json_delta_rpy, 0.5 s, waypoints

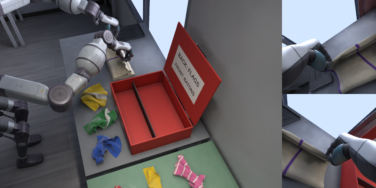R 915 -63 126, 2 0 -100, 100 1 2, 0, tips 21 54 151, 30 69 154, 6 67 152. L 909 204 125, 1 1 -100, -100 0 -1, 0, tips 21 -53 151, 28 -70 154, 6 -66 152. Base. Camera 635 -1239 1254, 20 59 -78, 95 -32 0

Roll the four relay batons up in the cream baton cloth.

{"right": {"position": {"x": -48.9, "y": -0.5, "z": 25.8}, "rotation": {"roll": 0.0, "pitch": 0.3, "yaw": 0.0}, "thumb": {"thumb_x": 3.2, "thumb_y": 21.4, "thumb_z": -9.5}, "index": {"index_x": -1.2, "index_y": -18.7, "index_z": -8.0}, "middle": {"middle_x": -0.4, "middle_y": -3.3, "middle_z": -1.4}}, "left": {"position": {"x": -47.5, "y": -0.6, "z": 25.3}, "rotation": {"roll": 0.0, "pitch": 0.5, "yaw": -0.1}, "thumb": {"thumb_x": 4.1, "thumb_y": -22.6, "thumb_z": -10.0}, "index": {"index_x": 0.7, "index_y": 17.2, "index_z": -7.1}, "middle": {"middle_x": 0.9, "middle_y": 5.0, "middle_z": -2.2}}}
